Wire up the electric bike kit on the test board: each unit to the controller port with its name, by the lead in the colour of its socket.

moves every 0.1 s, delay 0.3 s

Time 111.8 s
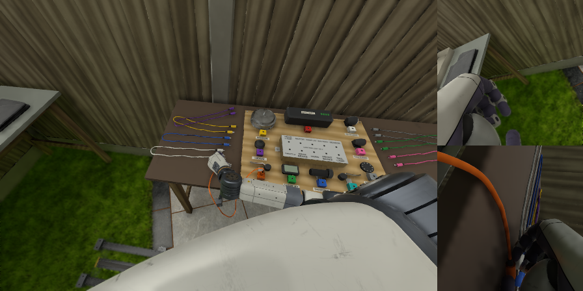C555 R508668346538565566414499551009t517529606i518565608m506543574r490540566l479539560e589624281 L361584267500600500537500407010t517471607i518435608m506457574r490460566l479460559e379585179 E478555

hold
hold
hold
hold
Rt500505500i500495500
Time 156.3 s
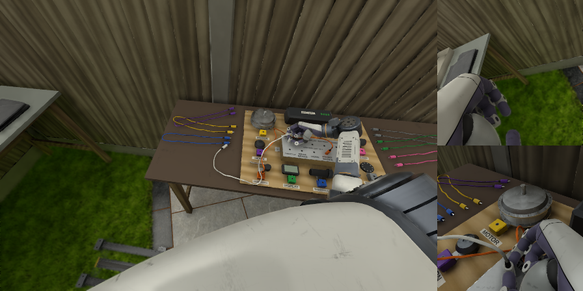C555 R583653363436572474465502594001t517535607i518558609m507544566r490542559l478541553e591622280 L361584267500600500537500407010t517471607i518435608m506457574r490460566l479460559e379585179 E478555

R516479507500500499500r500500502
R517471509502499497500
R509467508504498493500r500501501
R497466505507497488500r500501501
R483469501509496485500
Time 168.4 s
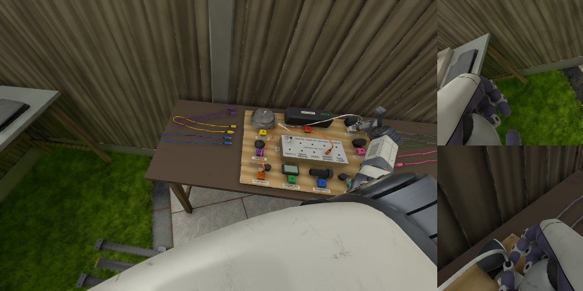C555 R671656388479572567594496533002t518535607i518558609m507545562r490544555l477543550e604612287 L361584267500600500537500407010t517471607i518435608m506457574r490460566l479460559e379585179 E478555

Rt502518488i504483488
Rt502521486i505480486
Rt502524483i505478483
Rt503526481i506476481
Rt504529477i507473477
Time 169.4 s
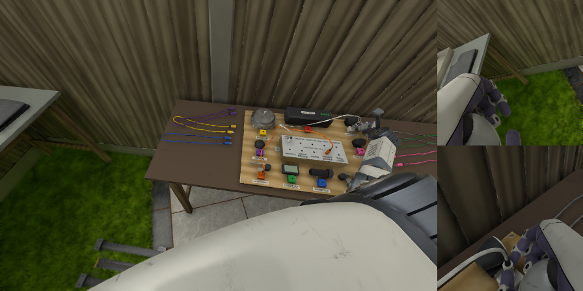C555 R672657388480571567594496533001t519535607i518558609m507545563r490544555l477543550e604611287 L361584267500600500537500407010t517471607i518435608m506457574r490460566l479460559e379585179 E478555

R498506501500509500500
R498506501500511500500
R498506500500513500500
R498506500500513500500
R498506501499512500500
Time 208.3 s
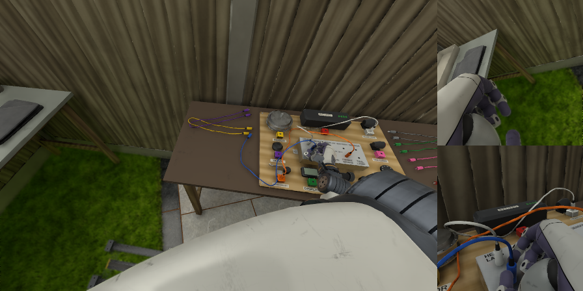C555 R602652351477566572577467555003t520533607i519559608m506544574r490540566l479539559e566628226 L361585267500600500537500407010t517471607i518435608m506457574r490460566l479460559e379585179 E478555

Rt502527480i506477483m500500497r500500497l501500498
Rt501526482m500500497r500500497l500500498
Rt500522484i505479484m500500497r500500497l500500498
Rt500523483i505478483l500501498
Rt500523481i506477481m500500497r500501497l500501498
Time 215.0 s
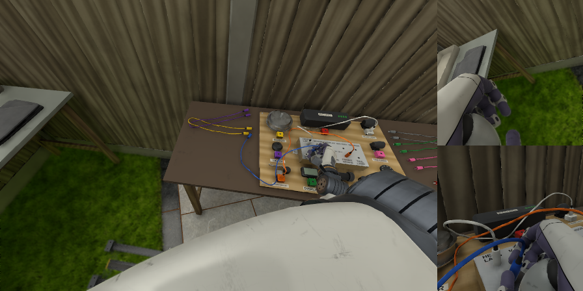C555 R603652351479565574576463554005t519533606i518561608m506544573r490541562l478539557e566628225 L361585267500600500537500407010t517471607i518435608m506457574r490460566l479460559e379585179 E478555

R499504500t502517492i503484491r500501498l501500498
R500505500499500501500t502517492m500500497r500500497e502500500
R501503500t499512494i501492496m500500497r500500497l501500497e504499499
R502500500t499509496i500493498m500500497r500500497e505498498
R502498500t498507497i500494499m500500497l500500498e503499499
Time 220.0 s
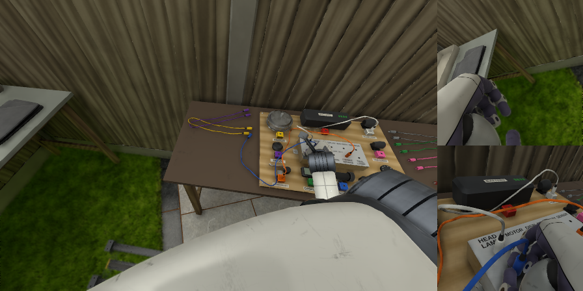C555 R602655352493589544586482549000t518538605i519555607m507545563r490543556l478542551e577629236 L361585267500600500537500407010t517471607i518435608m506457574r490460566l479460559e379585179 E478555

Rt501506498i501494497
Rt500502499i500498499
Rt500499500i500501500
Rt500497500i500503500
R501501500t500495502i500504500
R501501500
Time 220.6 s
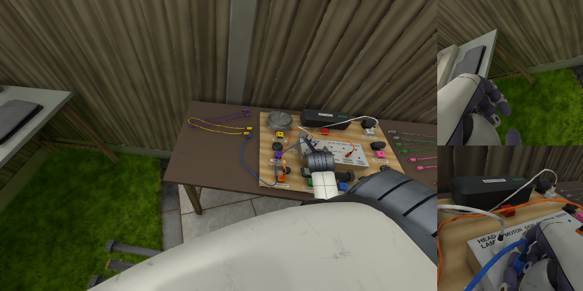C555 R602655352494589544586482548000t518538605i519556607m507545563r490543556l478542551e576629236 L361585267500600500537500407010t517471607i518435608m506457574r490460566l479460559e379585179 E478555

Rt500497501
Rt500499499
R500500500500500501500t499500498
R501497499500499506500e517493498
R502494498500499511500t500501500i500502500m500499502r500499502l500499501e530488496
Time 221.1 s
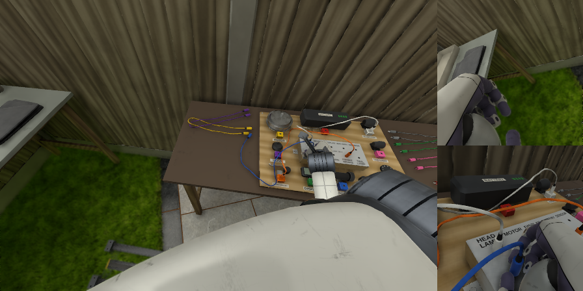C555 R602656352494589544586482548005t518532607i519560607m507545563r490543556l478542551e576629236 L361584267500600500537500407010t517471607i518435608m506457574r490460566l479460559e379585179 E478555

R503492497500499514500i499502500m500499505r500498503l500499503e532487496
R502493498500500514500t500499501m500500506r500498506e521491498
R501494499500500510500m500500506l501498503
Rm500500506l501499505
Rm500499504r500500502
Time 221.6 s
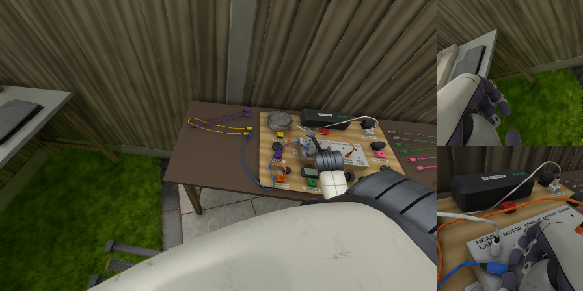C555 R602654351483588544587493549005t518533605i518562607m507544565r490542558l478541552e584626235 L361585267500600500537500407010t517471607i518435608m506457574r490460566l479460559e379585179 E478555

Rm500500502r500500502l500500504
Rm500500501r500500502l500500502
R501495498t500498500i500502500r500500502
R503485494r500500502
R504476491499499498500
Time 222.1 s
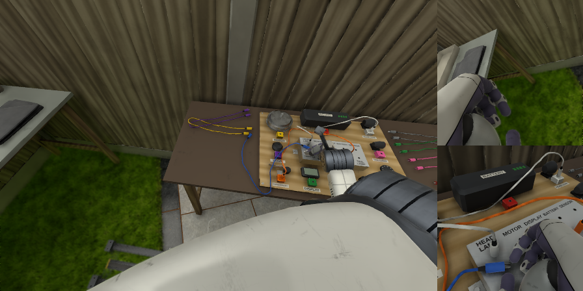C555 R602652351475586544587500549006t518532606i518562607m507543573r490541563l479539559e587625235 L361585267500600500537500407010t517471607i518435608m506457574r490460566l479460559e379585179 E478555

R503472490496497495500m500500501
R499476493492494492500
R497483497489492489500
R495490500488492487500
R493492501488491487500e524489519
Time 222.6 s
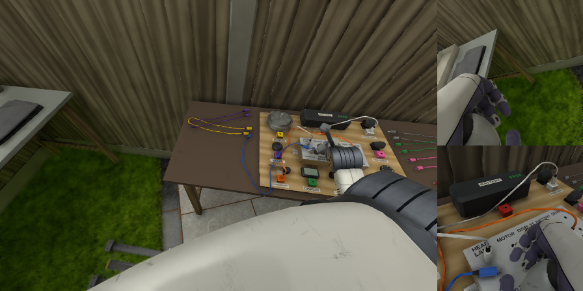C555 R603645348477588542587499550009t518530606i518564608m507543574r490540566l478539560e590623233 L361585267500600500537500407010t517471607i518435608m506457574r490460566l479460559e379585179 E478555

R492492501488491487500e524489521
R492493501488491487500e523488523
R493494501488492487500
R493496502487492487500
R494498503487491487500
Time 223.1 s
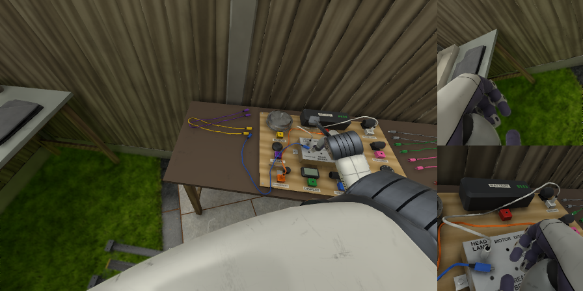C555 R601639346491597522578493563009t518530606i518564608m507543574r490540566l478539560e602618241 L361585267500600500537500407010t517471607i518435608m506457574r490460566l479460559e379585179 E478555

R495501505487491487500
R496503506488491488500
R496505507488492487500
R496506507488492487500
R496507507488492487500
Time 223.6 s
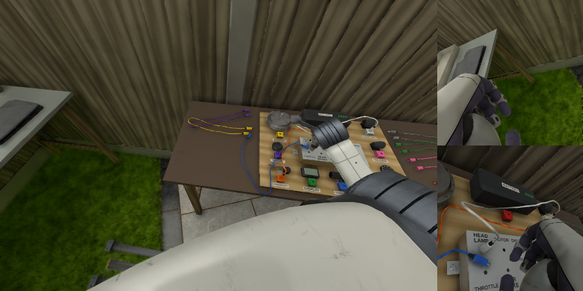C555 R599637346512599501566491575009t518530606i518564608m507543574r490540566l478539560e611612254 L361585267500600500537500407010t517471607i518435608m506457574r490460566l479460559e379585179 E478555

R497507507488491488500e507489527
R497507507488491488500e505489526
R497506506489493489500e502492523
R497505504492495491500
R498503503495496495500
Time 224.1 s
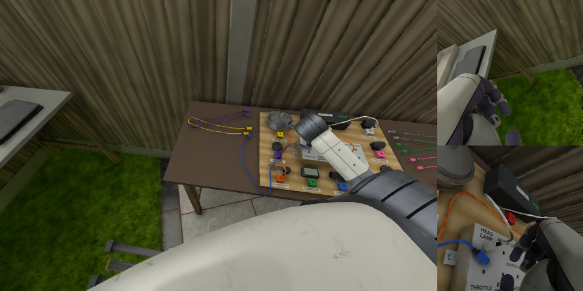C555 R598640349534593484553495585009t518530606i518564608m507543574r490540566l478539560e615608267 L361585267500600500537500407010t517471607i518435608m506457574r490460566l479460559e379585179 E478555

hold
hold
R500500499500500500500
hold
R500501500500500499500
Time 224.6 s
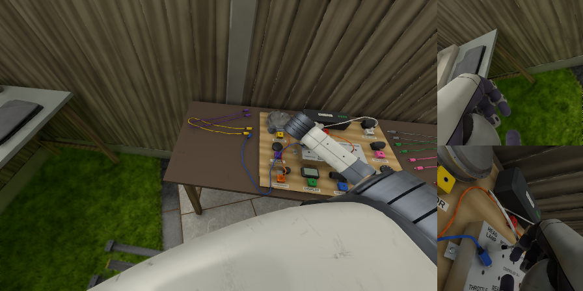C555 R597642351548585477544500590009t518530606i518564608m507543574r490540566l478539560e615605275 L361585267500600500537500407010t517471607i518435608m506457574r490460566l479460559e379585179 E478555

R500503502498500496500
R499505503496500492500
R498509505493500487500
R498511506492499485500
R498512506492499485500
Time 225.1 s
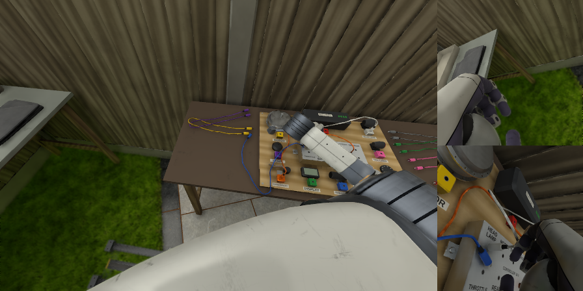C555 R597642351549584476544499590009t518530606i518564608m507543574r490540566l478539560e615606275 L361585267500600500537500407010t517471607i518435608m506457574r490460566l479460559e379585179 E478555

R500513506493499487500
R503516506496500491500i499500501
R506518505498500496500
R507518504
R506515502
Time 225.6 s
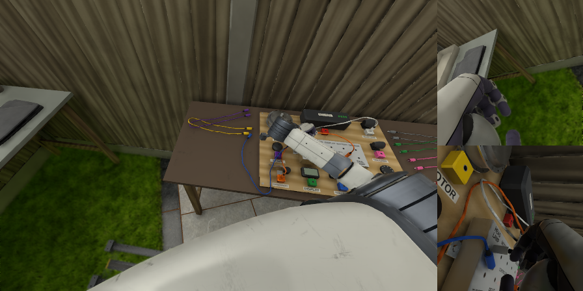C555 R597647353567567468543500590009t518530606i518564607m507543574r490540566l478539560e609608284 L361585267500600500537500407010t517471607i518435608m506457574r490460566l479460559e379585179 E478555

R504514501500500500500
R502512500i500500499
R501508500
R501504500
Rt500499501
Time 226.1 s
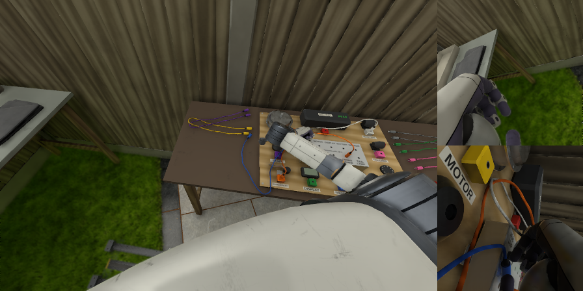C555 R600654355570563467543500590009t518530606i517565609m507543574r490541566l478539560e607610285 L361585267500600500537500407010t517471607i518435608m506457574r490460566l479460559e379585179 E478555

hold
hold
Rt501504501i501496501
hold
Ri501495500
Rt501503500i501495500
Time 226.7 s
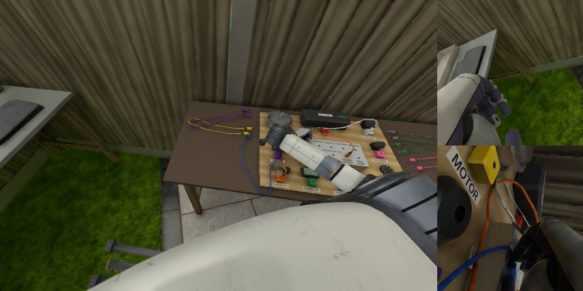C555 R600656355570564467543499590009t517530606i518564607m507543574r490540566l478539560e607610285 L361585267500600500537500407010t517471607i518435608m506457574r490460566l479460559e380585179 E478555

Ri501495500
Rt501498500i501495500
Ri500499500
Rt502510495i502489494m500500498r500500499l501500499
Rt503522487i504480486m500500497r500500497l501500497
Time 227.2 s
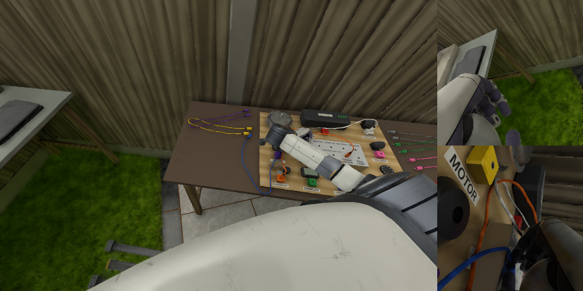C555 R600655355570564467543499590003t517534606i518561608m507543574r490540566l478539560e607610285 L361585267500600500537500407010t517471607i518435608m506457574r490460566l479460559e380585179 E478555

Rt504528481i506475480m500500497
R500501499m500500497r500500497l500500497
R500498499t505528480i506474480m500500497r500500497
R501493499m500500497l500500498
R501487500t505526480i506474480m500500497r500500497l501501498
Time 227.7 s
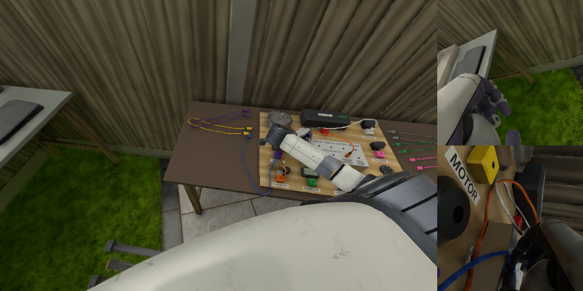C555 R600655355570564467543499590001t517535606i519559607m507543571r490540563l479539557e607610285 L361585267500600500537500407010t517471607i518435608m506457574r490460566l479460559e380585179 E478555

R500483500t504523483i505476483m500500497l501501498
R500481500t503520487i504479487m500500497r500501497l500501498
R500484500t502516490i503483490m500500497r500501497l500500498e506493504
R500491500t502515491i503484491m500500497l500500498
Rm500501498r499501498l500501498
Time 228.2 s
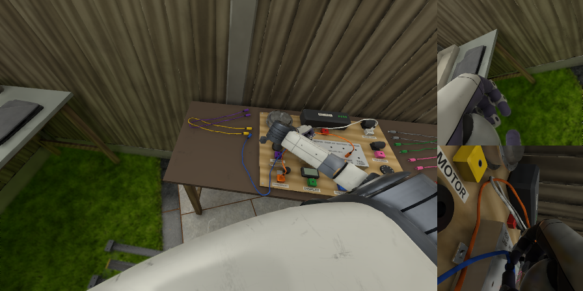C555 R600650355570564467543500590001t518536607i519559608m507544566r490540559l479540553e608609285 L361585267500600500537500407010t517471607i518435608m506457574r490460566l479460559e379585179 E478555

hold
hold
Rr500502500
R501496499501500502500
R503488497503501506500
R505478495506502510500
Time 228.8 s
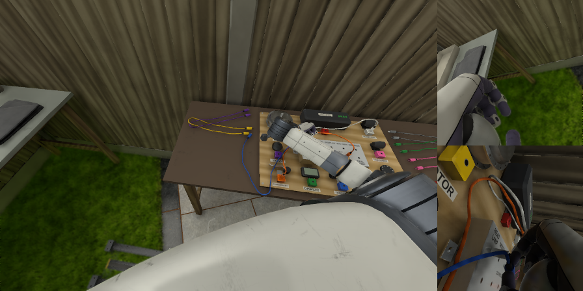C555 R600647355570563466543500590001t517535607i518558609m507544563r490542555l478542551e609607286 L361585267500600500537500407010t517471607i518435608m506457574r490460566l479460559e379585179 E478555

R506470494509502514500
R506470494510502516500t502519488i504482488
R506473494510502516500t502516490i503485490m500501500
R505478495510503517500t502519488i504482488
R504483495510503517500t502516490i503484490
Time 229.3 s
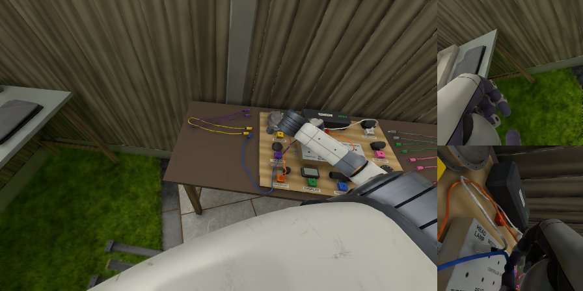C555 R602638353559576472545498589001t517535607i518558609m507544563r490543556l478542550e614604282 L361585267500600500537500407010t517471607i518435608m506457574r490460566l479460559e379585179 E478555

R504487496511502517500e503504472
R504490496511502516500
R504492496511502516500
R503495497510502516500
R503497497510502517500
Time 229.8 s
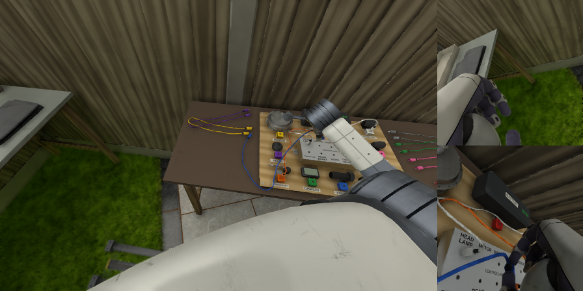C555 R603630351533593485549496587002t517535607i518558609m507545563r490543556l478542550e619603269 L361585267500600500537500407010t517471607i518435608m506457574r490460566l479460559e379585179 E478555

R503498497510502517500
R504500496511503517500
R504502497511502516500
R503504497511502516500
R503506497510502517500
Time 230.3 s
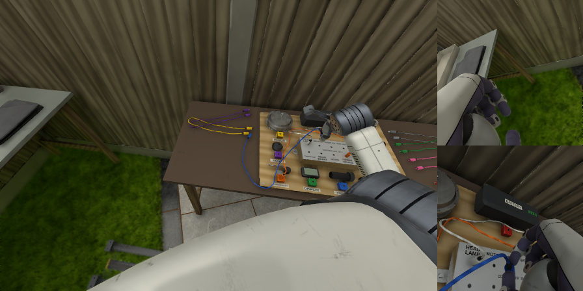C555 R603628350505600502554496584002t517535607i518558609m507545563r490543556l478542550e614609256 L361585267500600500537500407010t517471607i518435608m506457574r490460566l479460559e379585179 E478555

R503507497510502517500
R504510496510502517500e481509476
R504512495511503516500e480508476
R504515495511503517500e479508477
R505520494511502517500e478509478
